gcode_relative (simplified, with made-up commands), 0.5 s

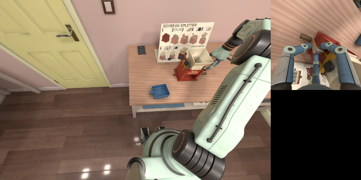R 460 -336 103, -15 22 -96, 4 97 22, 32, tips 0 -24 146, 21 12 147, -21 12 146. Base. Camera 36 207 620, 46 -2 -89, -5 -100 0

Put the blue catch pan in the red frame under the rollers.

G91 G1 X3.8 Y-5.1 Z30.7 A-1.1 B-1.0 C0.0 S31.6
